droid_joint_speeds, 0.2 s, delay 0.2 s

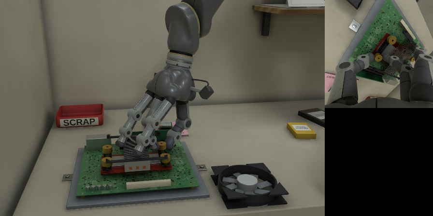R joints 5 34 11 112 11 35 -99, 580 109 61, 7 28 -96, 24 93 29, 23, tips 0 -26 174, 30 97 176, 0 20 177, -30 95 176. Torso joints 763. Base. Camera 202 707 398, 50 -80 -34, -85 -53 0

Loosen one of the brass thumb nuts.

[0.00, 0.00, 0.00, 0.00, 0.00, 0.00, 0.00, 0.88, 0.000, 0.000, 0.000, 0.000, 0.000, 0.000, 0.000, -0.006, 0.001, 0.000, 0.000, 0.000, 0.000, 0.000, 0.000, 0.00]
